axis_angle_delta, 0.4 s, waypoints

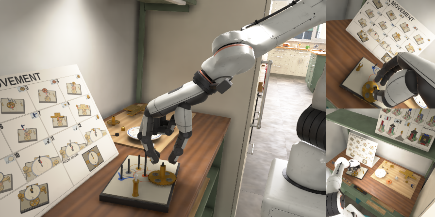R 433 368 86, -1 2 -100, 97 26 0, 21, tips 21 46 177, 34 87 178, 9 89 179, -14 57 94, -30 55 84. Camera 185 929 390, 40 -87 -29, -90 -44 7

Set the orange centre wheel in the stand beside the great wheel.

position: 2.7 -6.5 4.2; rotation: -0.48 -0.39 0.79 1.0; gripper: 2.1; thumb: 0.0 0.0 0.0; index: 0.0 0.1 0.0; middle: 0.0 -0.1 -0.1; ring: 0.0 0.0 0.0; little: 0.0 0.0 0.0
